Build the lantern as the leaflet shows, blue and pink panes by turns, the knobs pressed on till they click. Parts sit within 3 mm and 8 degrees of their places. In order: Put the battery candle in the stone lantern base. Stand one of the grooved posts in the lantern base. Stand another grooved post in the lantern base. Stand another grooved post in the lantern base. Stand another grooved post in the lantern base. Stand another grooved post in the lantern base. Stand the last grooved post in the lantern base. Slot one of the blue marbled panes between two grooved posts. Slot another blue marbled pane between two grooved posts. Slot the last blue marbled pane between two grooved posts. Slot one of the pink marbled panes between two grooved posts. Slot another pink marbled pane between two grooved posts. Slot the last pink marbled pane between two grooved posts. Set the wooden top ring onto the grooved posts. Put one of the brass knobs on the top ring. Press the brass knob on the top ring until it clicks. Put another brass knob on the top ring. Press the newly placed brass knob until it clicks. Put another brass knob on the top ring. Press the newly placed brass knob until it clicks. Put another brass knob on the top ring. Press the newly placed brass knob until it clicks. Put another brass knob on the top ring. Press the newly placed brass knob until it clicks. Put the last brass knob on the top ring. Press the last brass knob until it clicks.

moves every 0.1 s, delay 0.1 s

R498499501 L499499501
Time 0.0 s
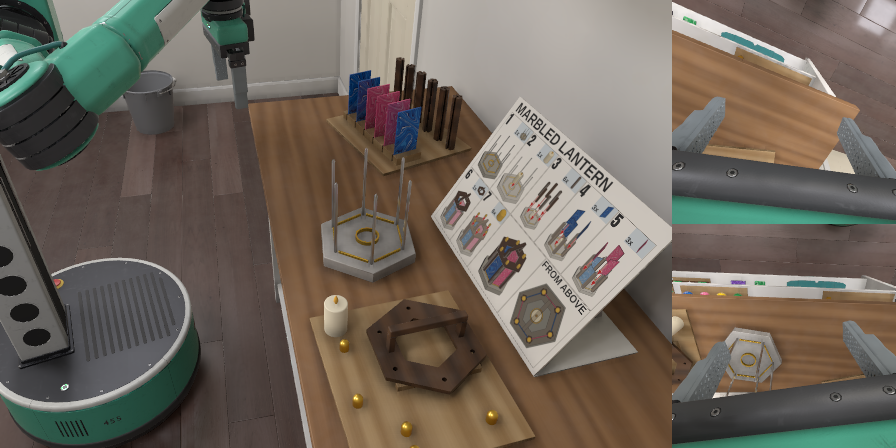C539 R457604477500600501458500591110e416574396 L441624566500600500457500590110e396586645

B502498497
L498499500 B508493489
R500499499 B516485477
B525477466
B532470456
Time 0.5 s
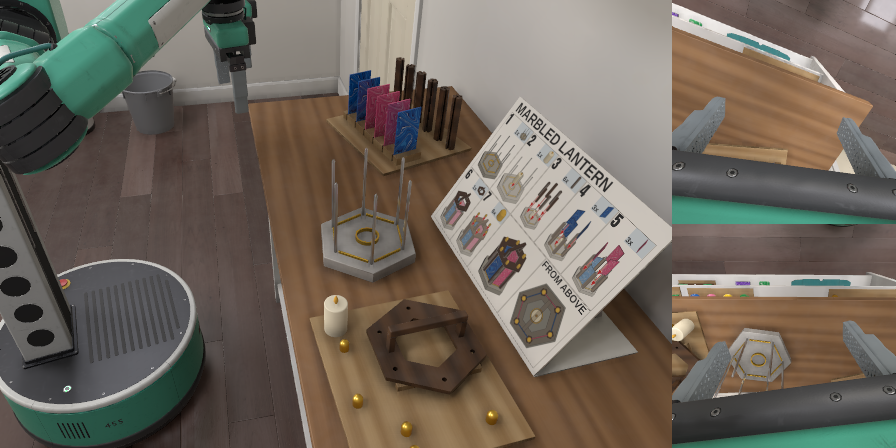C539 R459603469501600500462500593110e416574392 L448624559500600500461500592110e404586641

B537463447
B541458440
B545455435
B548452430
B549451429
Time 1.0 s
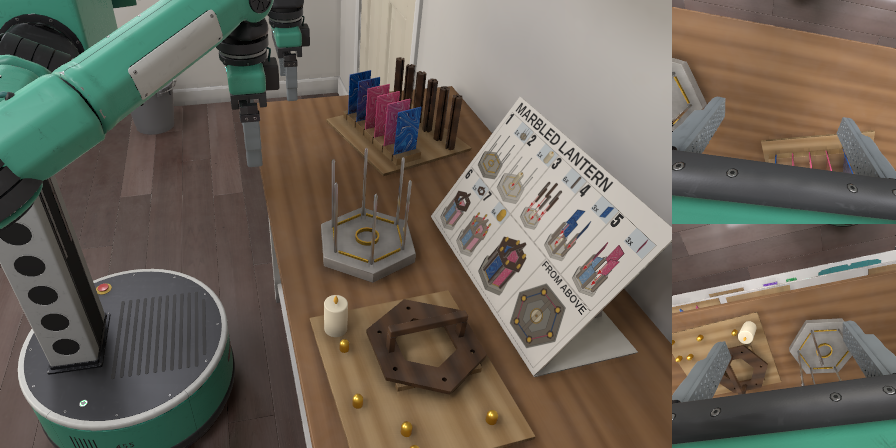C539 R472604424501600500485500599110e411574358 L483624514500600500484500599110e462586602

B547452431
B546453433
B543456437
B538462444
B533468452
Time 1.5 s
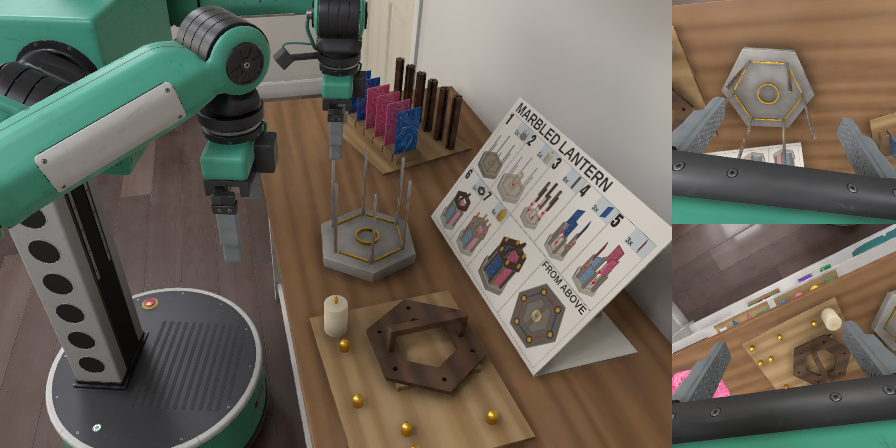C539 R474604377500600501509499600110e398574328 L505624463500600501508499600110e506586554

B527475462
B519482473
B510490485
hold
hold
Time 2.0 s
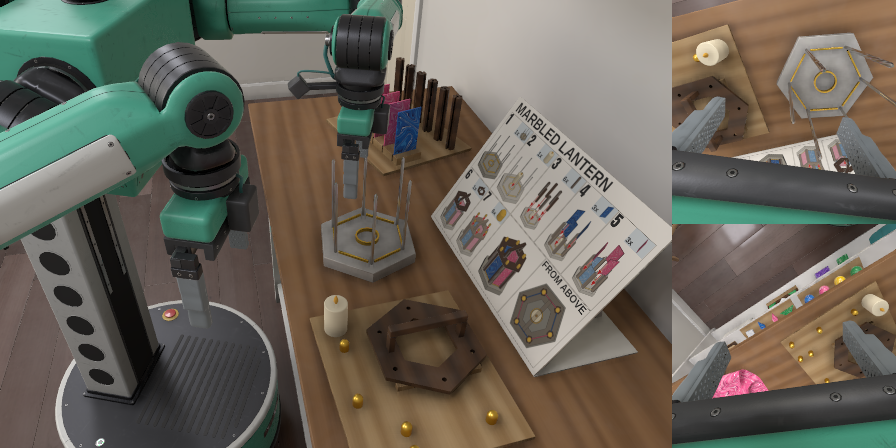C539 R472604361501600501518499598110e392574319 L510624443500600501516499599110e518586535

hold
hold
hold
hold
hold
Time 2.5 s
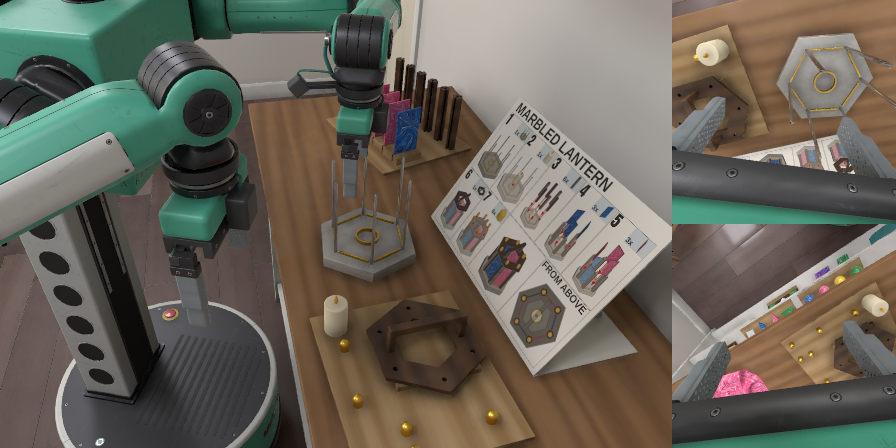C539 R472604361501600501518499598110e392574319 L510624444500600500516500599110e518586534

hold
hold
hold
L498504495500500500460
L496510489500499500460
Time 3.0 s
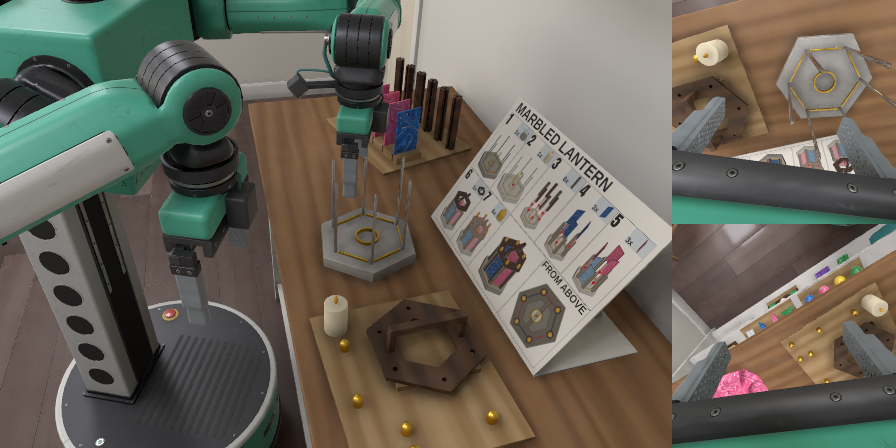C539 R472604362501600500518500598110e392574319 L510624443500600500516500599104e518586534

L494519481500499500460
L494525474499498500478
L492529469499498500500
L491531467500498499500
L491532466500498499500
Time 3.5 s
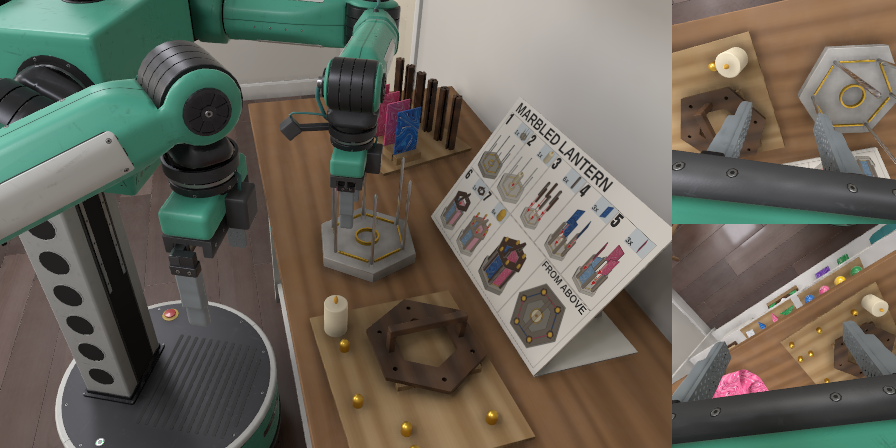C539 R472604362501600500518500598110e392574319 L507638429500600501513499599061e516593520

L491532466499498500500
L492530468499498500500
L492527472
L494519479499499499500
L496512487
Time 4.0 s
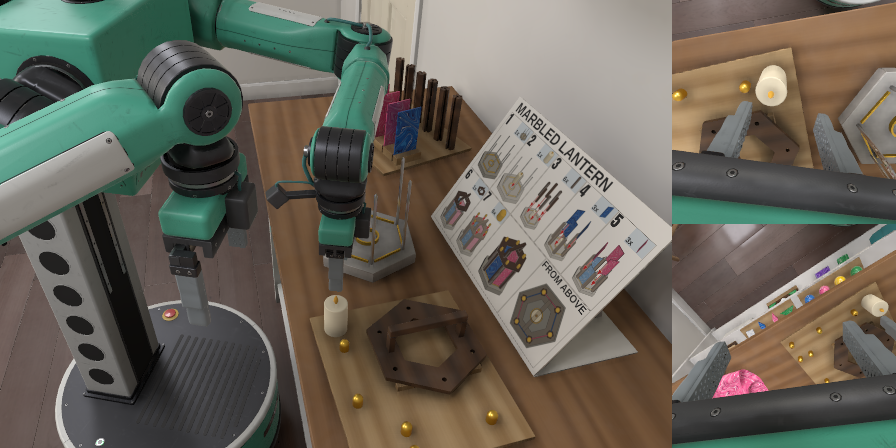C539 R472604362501600500517500598110e392574319 L504653414500600501510499599061e512599507

L498505495
L499501499
hold
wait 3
L499498502
hold
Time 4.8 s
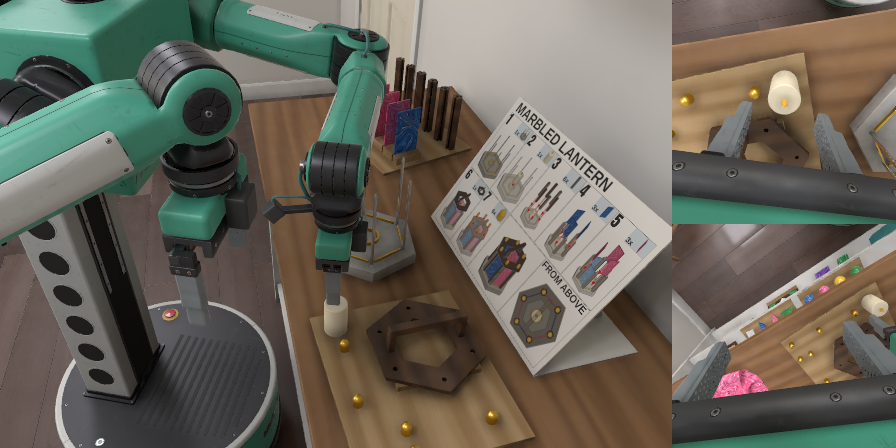C539 R472604362501600500518499598110e392574319 L503655411500600500510500600061e511601503

L499498502
hold
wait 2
L499508501
L499518501
L499526501
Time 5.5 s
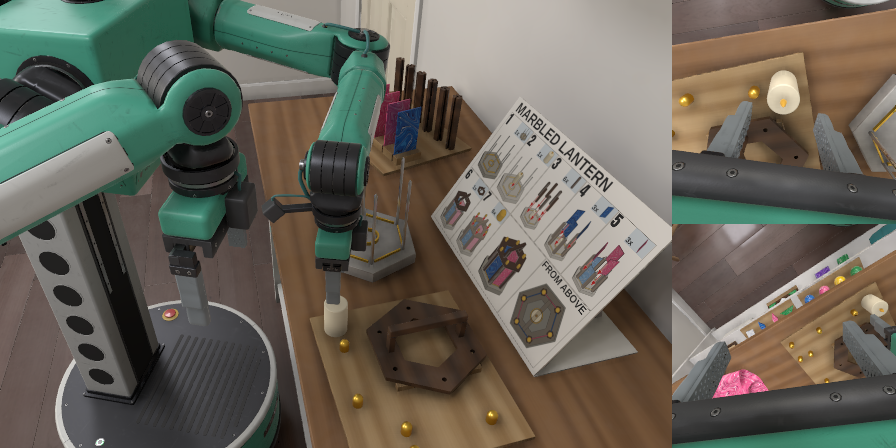C539 R472604362501600500518499598110e392574319 L503657411500600500510500600061e511603504

L499528500
L499523500
L499515501
hold
L500501501
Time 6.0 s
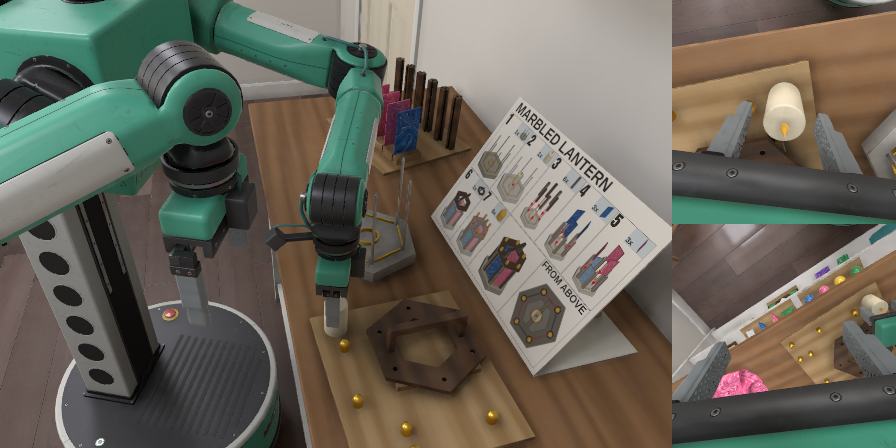C539 R472604362501600500518499598110e392574319 L503668411500600500510500600061e510608503

L499499501
L499499501500499500460
L499499501500499500460
L499499501500500500460
L499499501500500500462
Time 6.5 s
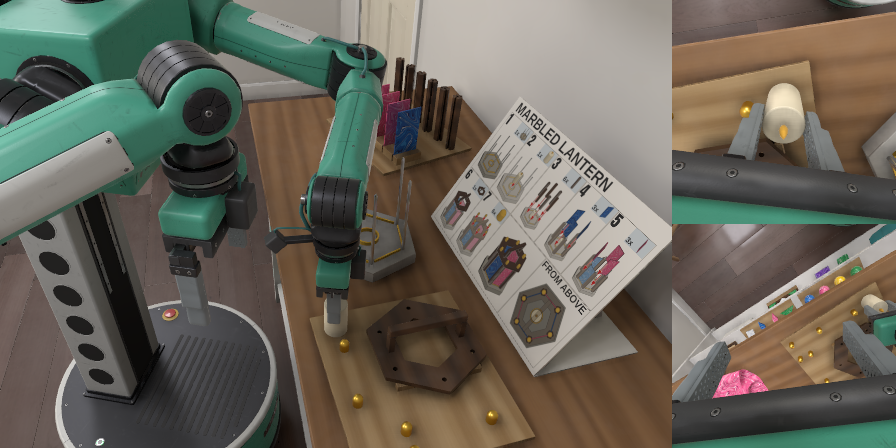C539 R472604362501600500517500598110e392574319 L503669411500600500509500600038e510608503

hold
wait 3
L499491501
L499480502
L500466501
L500456502
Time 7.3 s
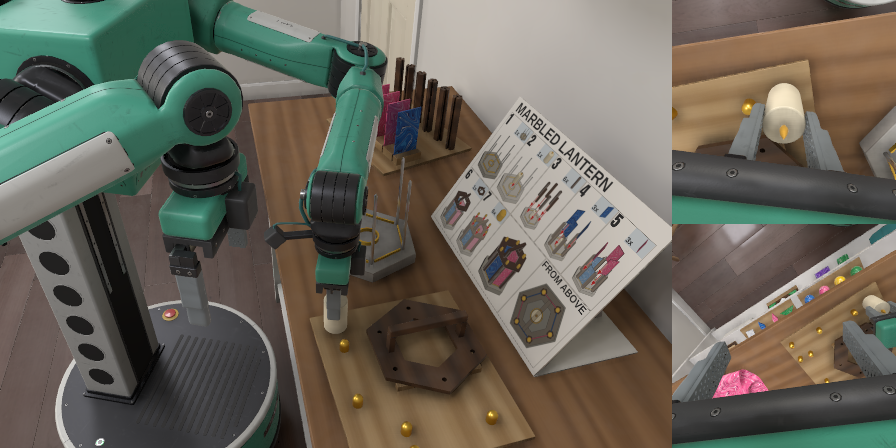C539 R472604362501600500518499598110e392574319 L503664411500600500509500600037e510604503

L500449503500499500500
L500448505500498500500e502478500
L502448511500497500500
L504450519500497500500
L507455530500496501500
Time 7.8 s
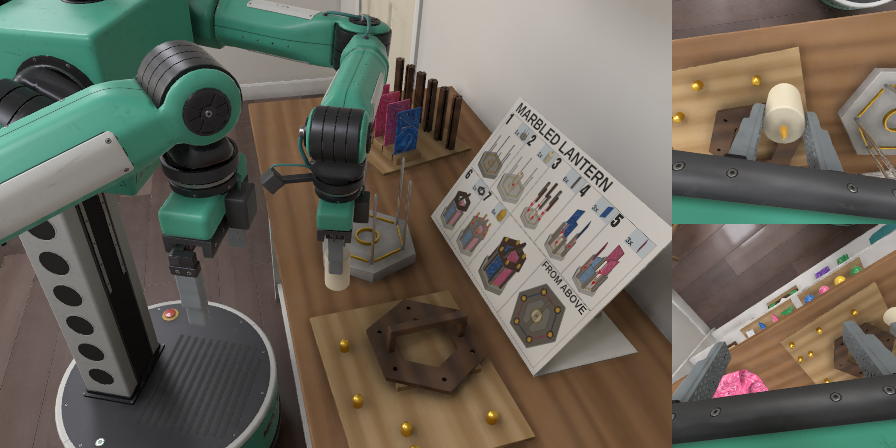C539 R472604362501600500517499598110e392574319 L504637414500600500506500600037e513591507

L509462537501496501500
L511468543501496500500e509473539
L511473545500497500500e507470541
L512477548500496500500e506482544
L512483550501496501500e505495546
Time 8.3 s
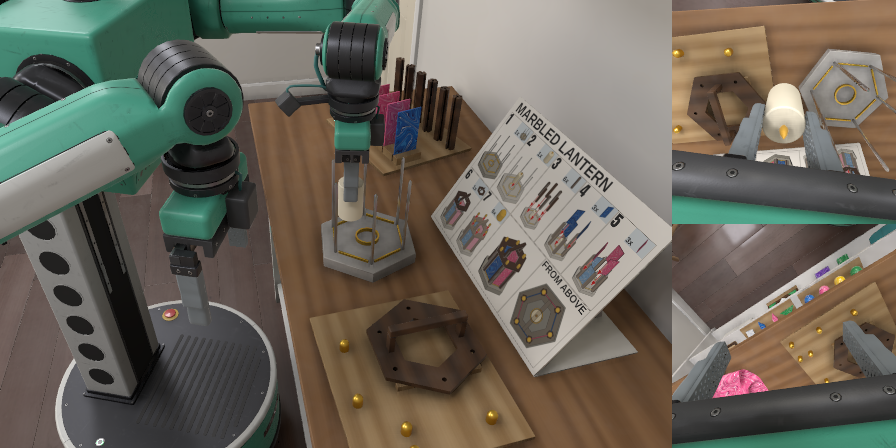C539 R472604362501600500517499598110e392573319 L508621432500600500500500600037e517580523

L513488552501496501500e502489549
L513494552500496500500e498483552
L513499550500497500500
L511504544501497500500
L506511529
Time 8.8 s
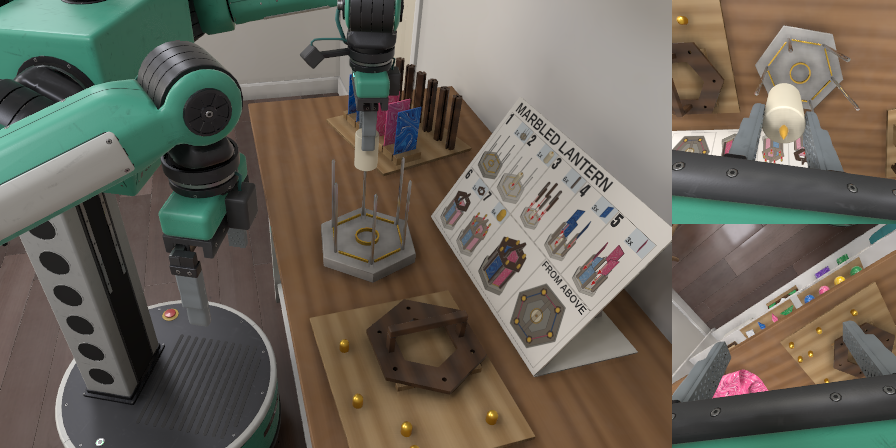C539 R471604362501600500518499598110e392574319 L516616460500600500493500600037e516575554

L503514514500498500500
L500510504500499500500
hold
hold
hold
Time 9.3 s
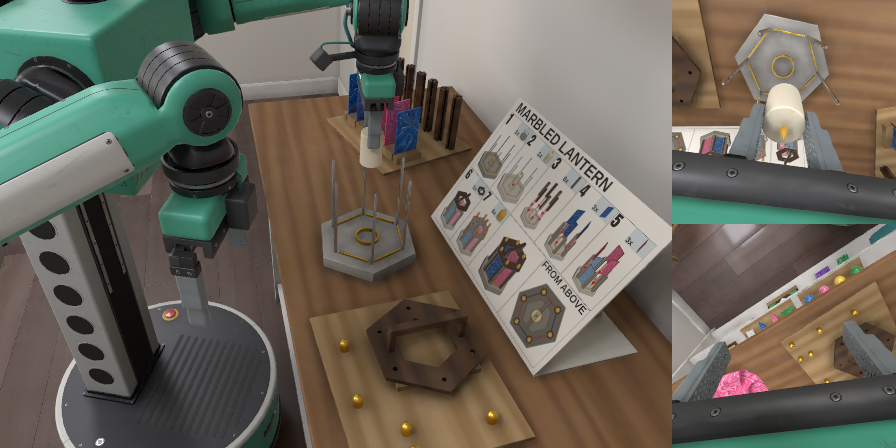C539 R472604362501600500518499598110e392574319 L517620465500600500490500600037e516578557

L500507502
L500516501
L499528501
L499537500
L499544501
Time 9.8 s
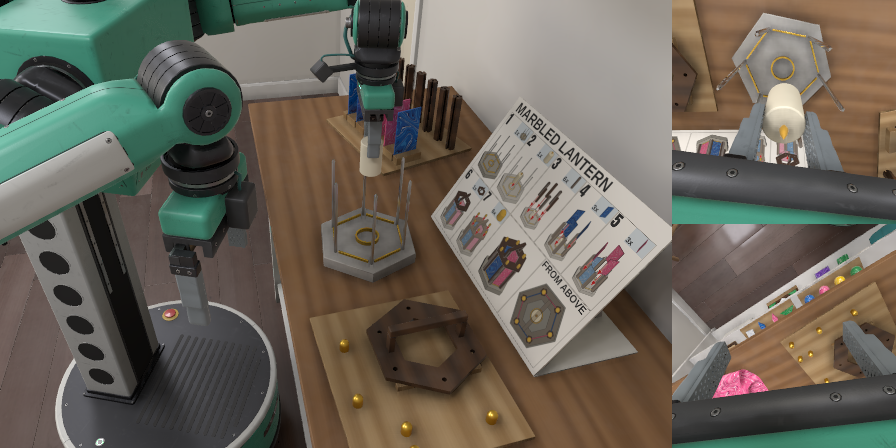C539 R472604362501600500517499598110e392574319 L517629465499600500491499600037e517584558

L500546501
L499545501
L499540501e500518498
L499529500
L499519501
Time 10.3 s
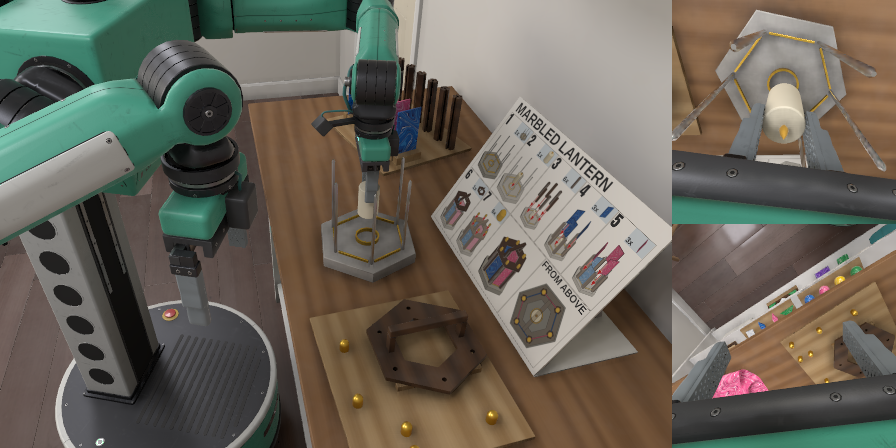C539 R472604362501600500518500598110e392574319 L517651465499600501490499600037e517594558

L499509501
hold
hold
L500506501
L500514501
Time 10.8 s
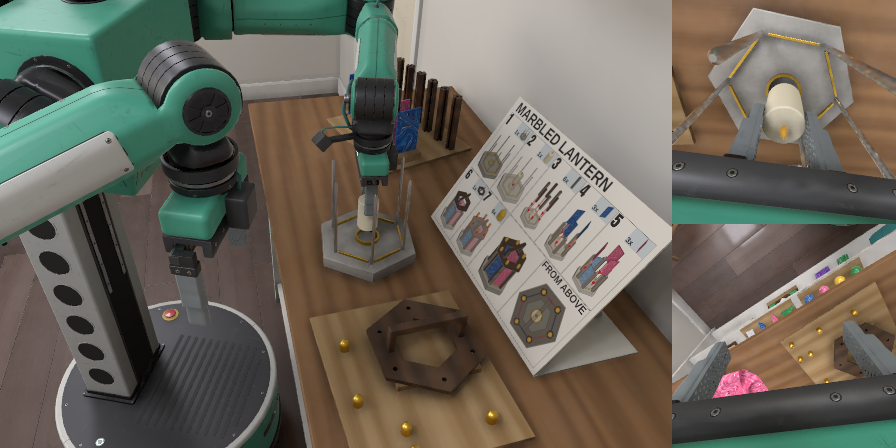C539 R472604362501600500517499598110e392574319 L517656465500600500490500600037e517596558

L500516501
L500512501
L499509501
L498508501
L499505501
